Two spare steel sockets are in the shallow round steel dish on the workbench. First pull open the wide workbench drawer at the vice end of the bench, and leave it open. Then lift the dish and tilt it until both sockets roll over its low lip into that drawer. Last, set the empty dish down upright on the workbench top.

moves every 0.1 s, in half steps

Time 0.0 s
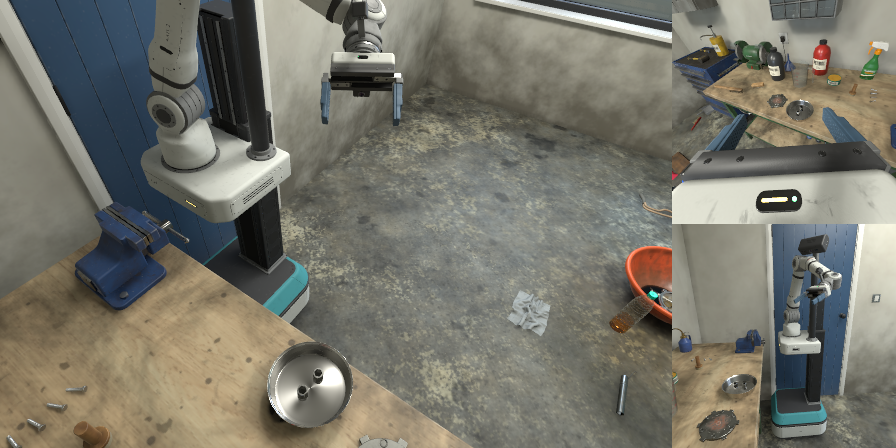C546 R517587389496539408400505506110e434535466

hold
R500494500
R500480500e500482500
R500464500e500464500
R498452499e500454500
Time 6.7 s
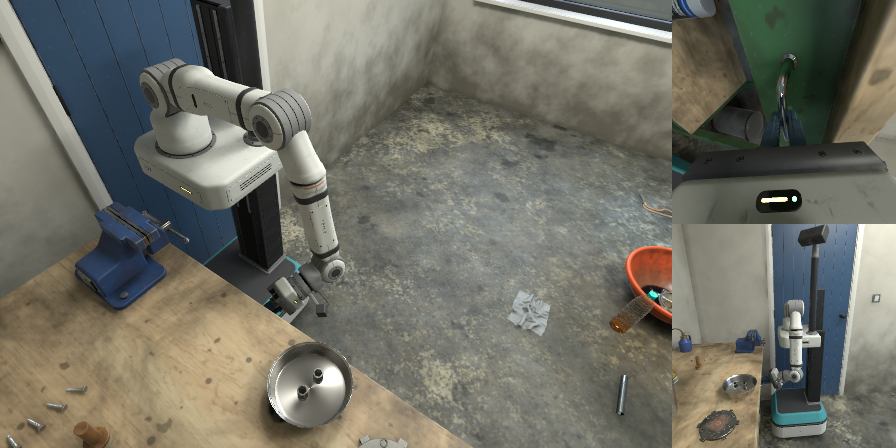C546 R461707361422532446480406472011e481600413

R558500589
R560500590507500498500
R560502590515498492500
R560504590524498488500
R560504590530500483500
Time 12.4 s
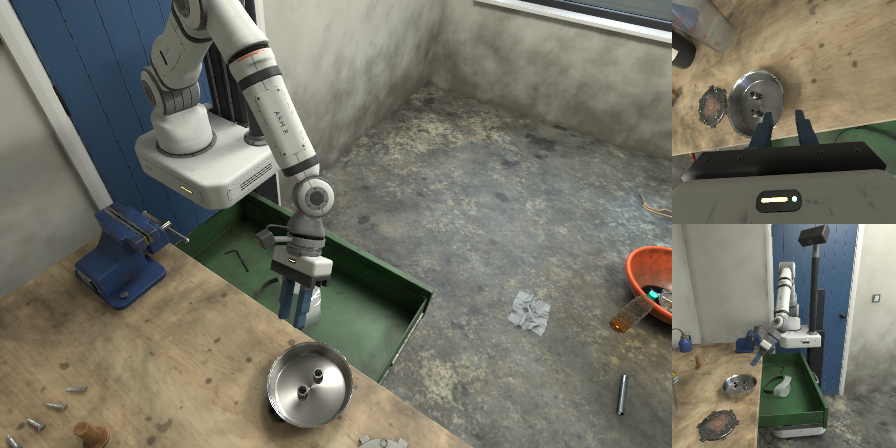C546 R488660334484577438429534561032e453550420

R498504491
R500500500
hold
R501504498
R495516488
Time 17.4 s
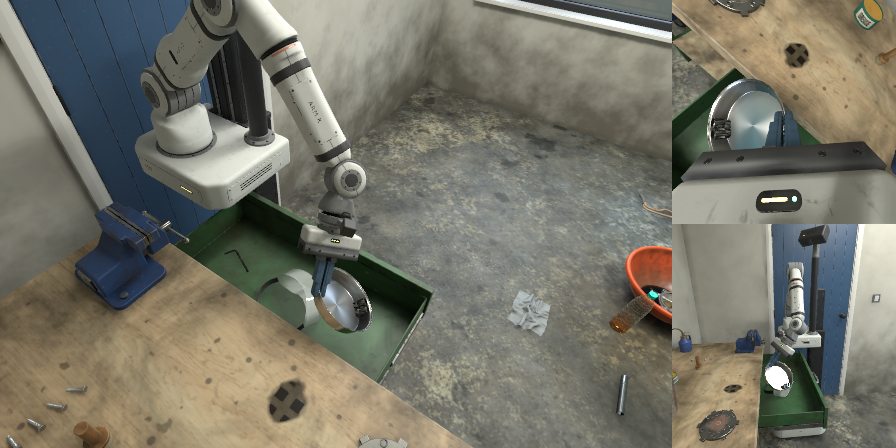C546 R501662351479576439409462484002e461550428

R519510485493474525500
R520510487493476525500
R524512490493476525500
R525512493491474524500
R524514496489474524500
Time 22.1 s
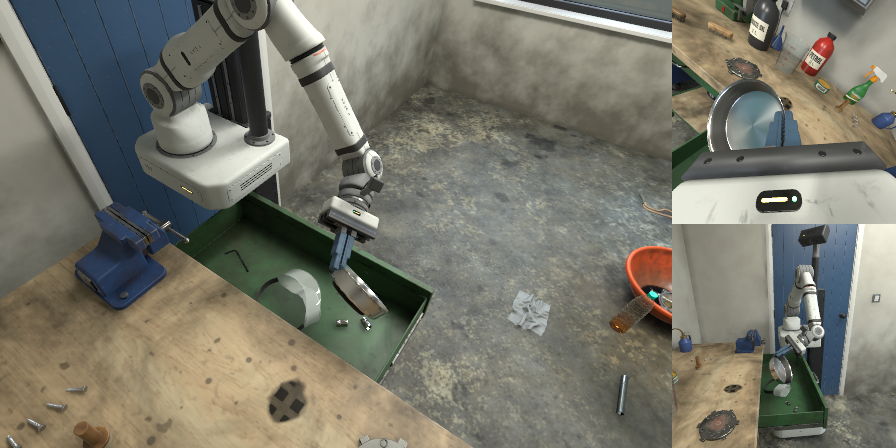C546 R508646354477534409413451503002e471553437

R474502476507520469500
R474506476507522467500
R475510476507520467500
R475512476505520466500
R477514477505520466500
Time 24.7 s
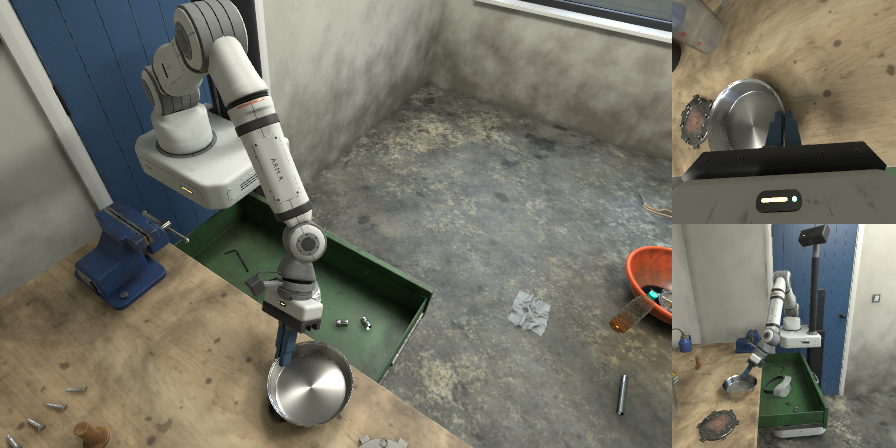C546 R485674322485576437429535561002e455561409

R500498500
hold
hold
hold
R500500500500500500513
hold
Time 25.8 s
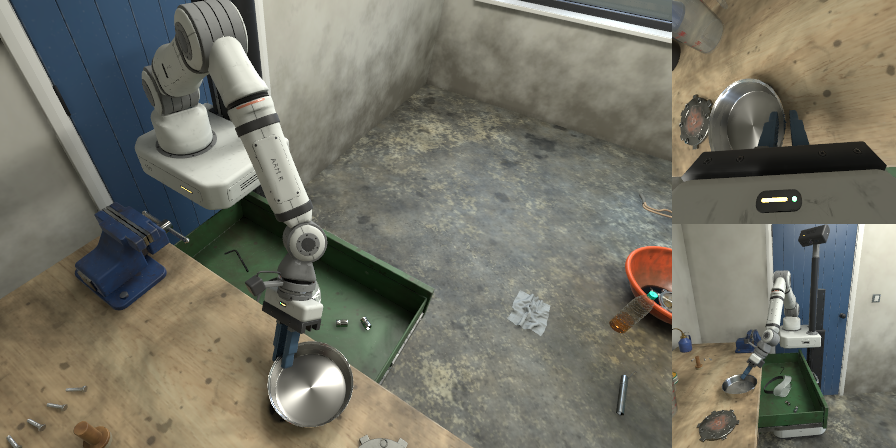C546 R485674322484577438429535561015e455561409

R504482514
R507466527
R508448538
R511434543
R512426545
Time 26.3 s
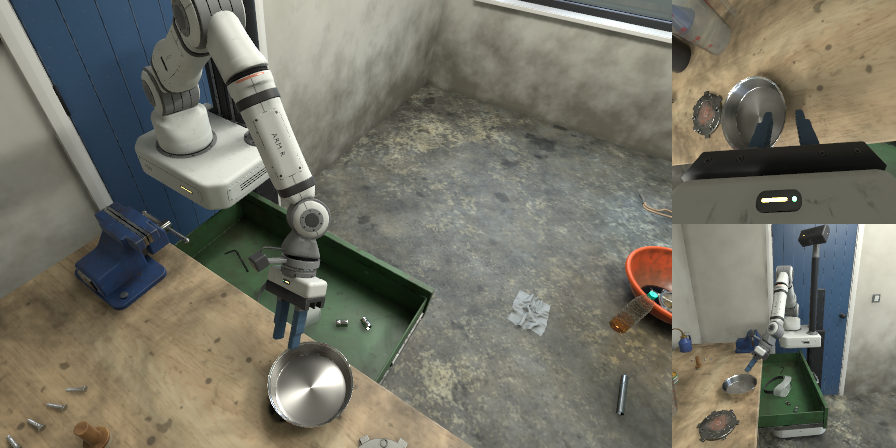C546 R487664329485576437428535560032e453553416

R509424542
R508424538
R506432531
R506446523
R504464514
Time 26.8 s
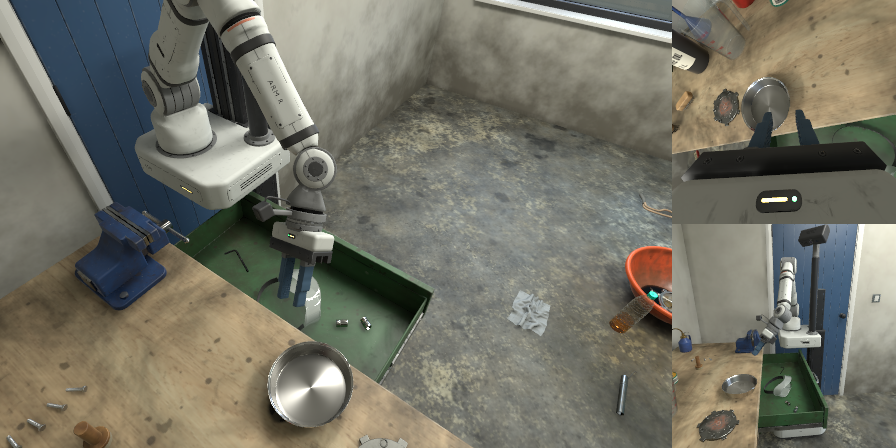C546 R489646338484577438429535561032e448541427

R503482505
hold
hold
hold
hold
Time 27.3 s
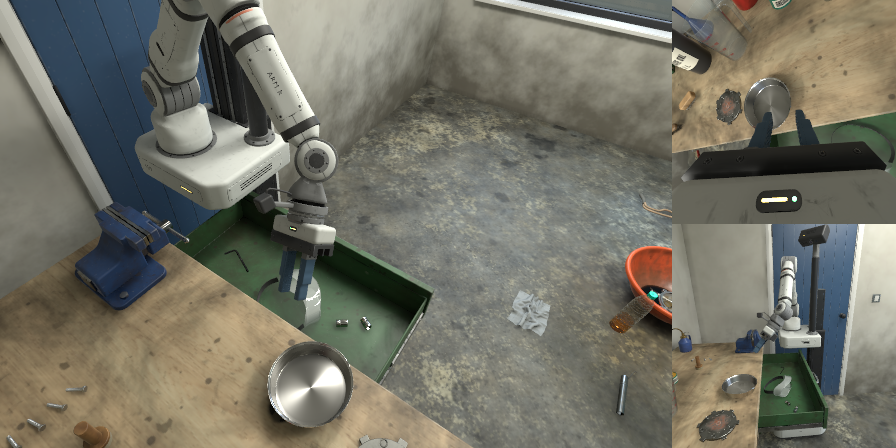C546 R489643339484577438429535561032e448540428

hold
hold
hold
hold
hold
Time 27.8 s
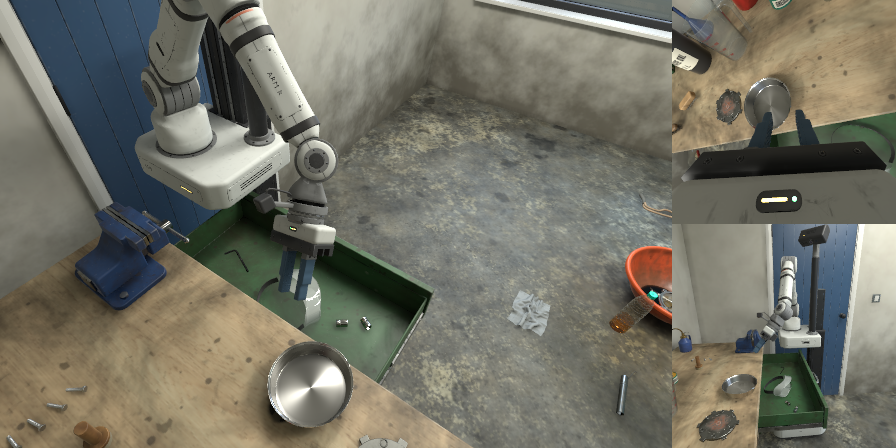C546 R489643339484577438429535561032e448540428

done
